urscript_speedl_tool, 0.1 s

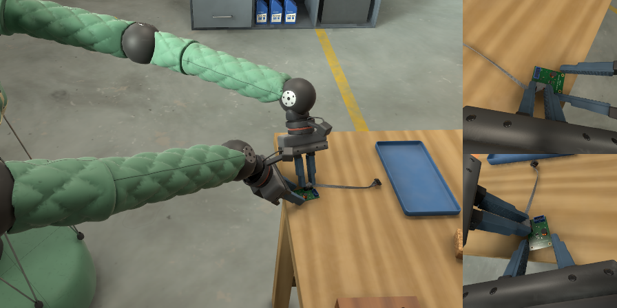R 152 746 724, 69 69 21, 29 0 -96, 39. L 185 739 759, 14 85 -51, -95 -4 -32, 16. Camera 762, 0 65 76, 100 0 0

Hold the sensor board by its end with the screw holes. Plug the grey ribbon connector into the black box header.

speedl(in_tool([0.000, -0.001, 0.000, 0.00, 0.00, 0.00]), a=5) # right
rq_move(175) # right
speedl(in_tool([0.009, 0.000, -0.016, 0.00, 0.00, 0.00]), a=5) # left
rq_move(240) # left
